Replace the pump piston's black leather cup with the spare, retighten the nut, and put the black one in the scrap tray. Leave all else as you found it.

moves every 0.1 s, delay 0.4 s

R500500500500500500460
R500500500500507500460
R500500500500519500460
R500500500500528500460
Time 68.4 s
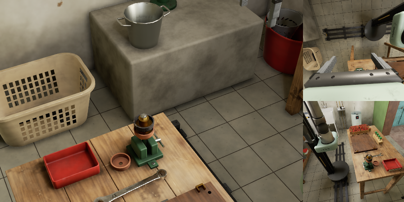C542 R569659516500600500546500411110e611582437

R500500500500532500467
R496501497500530500500
R489502493500525500500
R480504487500521500500
R471506481500519500500
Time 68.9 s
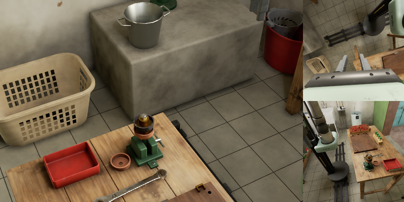C542 R569659516500600500510500401034e611582437

R465507477500518500500
R463508475500519500500
R462509474500519500500
R461509474500519500500
R461509475500519500500
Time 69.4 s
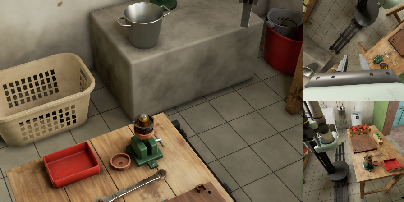C542 R555662506500600500466500406034e608582436

R461510474500519501500
R461511474500520501500
R461512475500520500500
R461513475499519500500
R462513475500519501500
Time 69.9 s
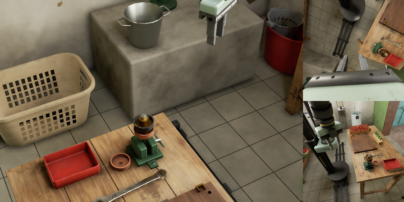C542 R535667494500600500438500422034e600584435

R463514475500519501500
R463516475500519500500
R464519476500519500500
R465521476500519501500
R469523480500519501500
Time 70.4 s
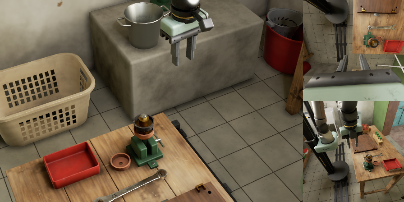C542 R514674480500600500414500450034e587588433

R474525483500519500500
R483523489500519500500
R491518494500519501500
R497511499500514501500
hold
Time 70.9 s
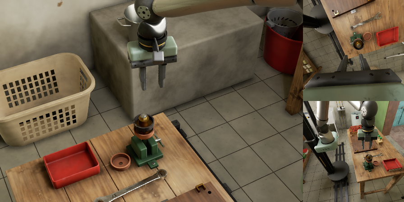C542 R496686468500600500401501484034e572596429

R500501500500501500500
hold
hold
R500501500500500500495
R499508499
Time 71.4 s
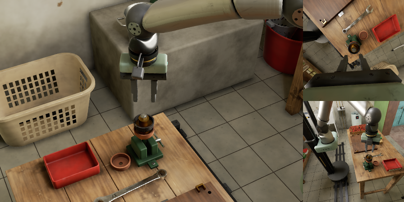C542 R494691466500600500400500504034e568598428

R499517498
R499525498
R499528498
R499525499
R499517500
R500509500
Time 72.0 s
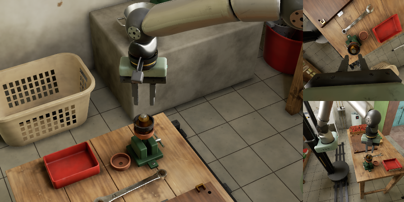C542 R494696466500600500400500504029e566600428

hold
hold
R500499500500500500470
hold
hold
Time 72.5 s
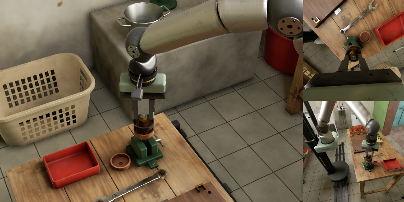C542 R493706465500600500400500504029e563602428

hold
R500500500500499500500
R500500500500494500500
R500500500500487500500
R500499500500478500500
R500499500500470500500
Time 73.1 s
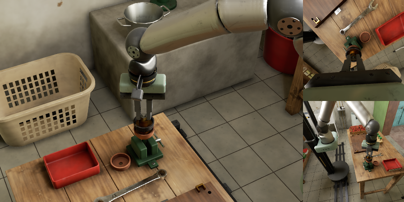C542 R493706465500600500400500504016e563602428

R500499500500460500500
R500499500500452500500
R500499500500448500500
R500499500500448500500
R500499500500448500500
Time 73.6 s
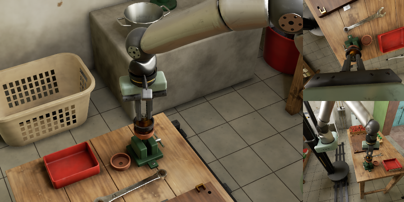C542 R493706465500600500406500466016e564601432

R500499500500448500500
R500499500500448500500
R500499500500447500500
R500499500500447500500
R500499500500448499500e504501517
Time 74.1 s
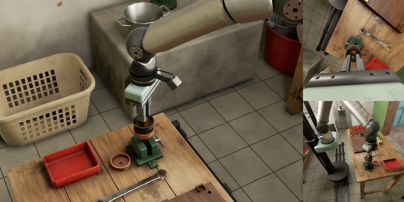C542 R493706465500600500486500401016e567600439

R500499500500448499500
R500499500500448500500
R500499500500448500500
R500499500500448500500
R500499500500448500500
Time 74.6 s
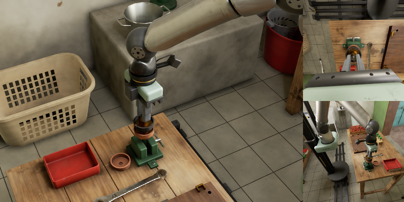C542 R493706466500600500575500434016e569601447

R500499500500448500500
R500499500500448500500
R500499500500451500500
R500499500500469500500
hold
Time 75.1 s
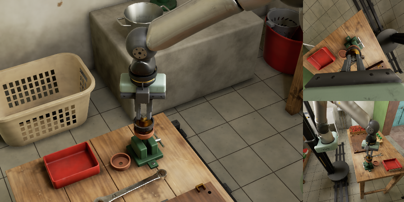C542 R493706466500600500596500527016e571602454

hold
hold
hold
hold
hold
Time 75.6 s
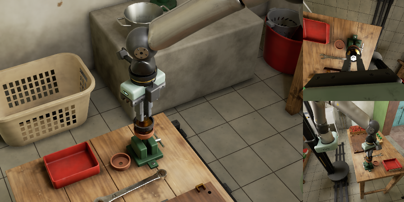C542 R493706466500600500573500568016e572603458

hold
R500498500500500500511
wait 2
R500501500
R500501500500512500500
R500500500500533500500
R500500499500548500500
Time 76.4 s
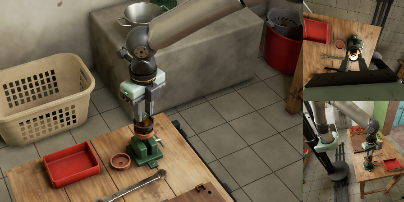C542 R493705466499600500574500568027e572603458

R500500500500552500500
R500500500500553500500
R500500500500553500500
R500500500500553500500
R500500500500553500500
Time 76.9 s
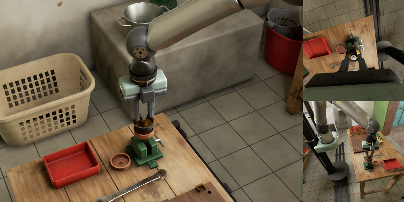C542 R493705465500600500599500511027e571601453

R500500500500553500500
R500500500500553500500
R500499500500552500500
R500499500500552500500
R500500500500553500500
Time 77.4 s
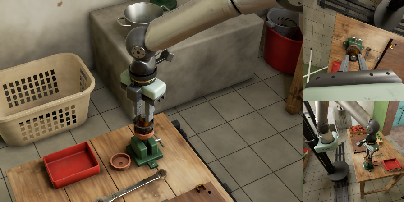C542 R493705465500600500562500422027e569600445

R500501500500553500500
R500500500500553500500e497501491
R500500500500553500500
R500500500500553500500
R500500500500553500500
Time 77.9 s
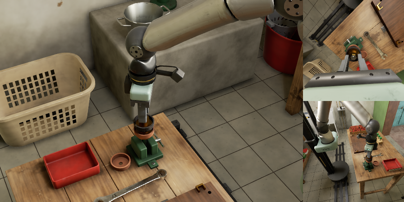C542 R493705465500600500468500405027e566601437

R501500500500553500500
R500500500500553500500
R500501500500553500500
R500500500500553500500
R500500500500553500500
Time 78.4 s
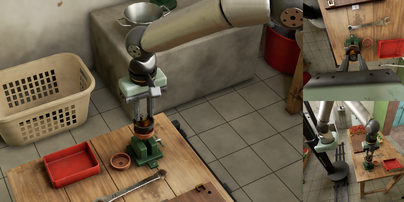C542 R493705466500600500401500487027e564601431

R500500500500552500500
R500501500500552500500
R500500500500553500500
R500500500500541500500
R500500500501519500500
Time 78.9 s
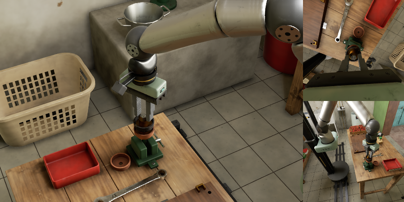C542 R493705466500600500428500570027e561604423

R500500500501505500500
hold
R500500500500499500473
hold
hold
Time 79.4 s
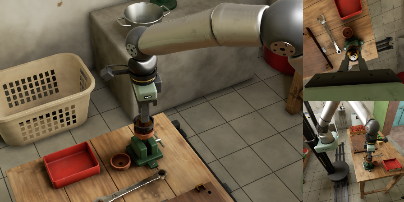C542 R493705465500600500478500598027e559606418

hold
R500500500500488500500
R500500500500466500500
R500500500500451500500
R500500500500446500500
R500500500500446500500
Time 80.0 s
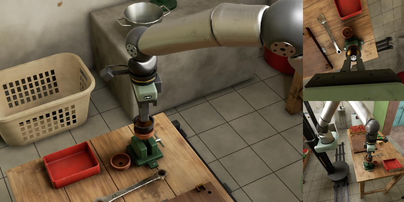C542 R493705465500600500475500597016e559605419

R500500500500446500500
R500500500500446500500
R500500500500446500500
R500500500500446500500
R500500500500446499500
